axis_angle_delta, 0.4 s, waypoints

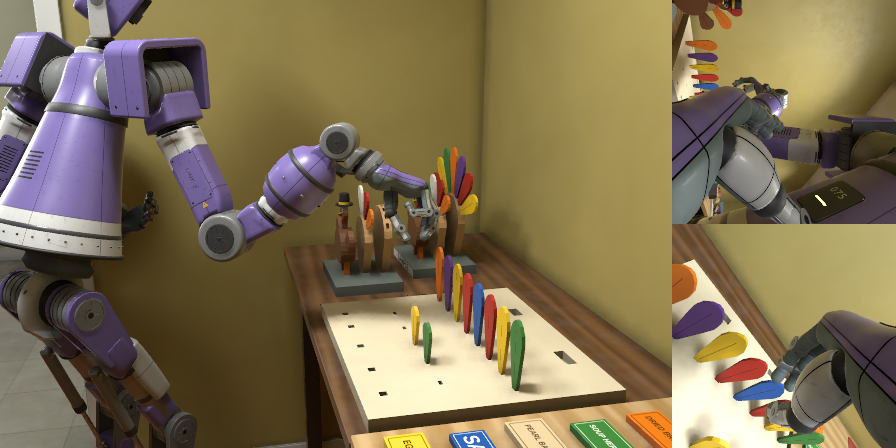R 216 -658 219, -21 -37 -90, 74 -67 11, 19, tips 15 30 124, 24 64 125, 6 64 125, -10 40 66. L 104 34 236, -57 -44 70, -57 82 5, 96, tips 15 12 123, 21 -106 124, 4 -106 125, -13 -107 122. Base. Camera -870 -1258 583, 78 56 -27, 58 -82 -3

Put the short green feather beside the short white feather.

right position: -10.1 -8.0 -9.0; rotation: 0.68 -0.73 -0.02 12.1; gripper: 1.9; thumb: 0.0 0.0 0.0; index: 0.0 0.0 0.0; middle: 0.0 0.0 0.0; ring: 0.0 0.0 0.0
left position: 0.0 0.0 0.0
base: 0.0 0.0 0.0
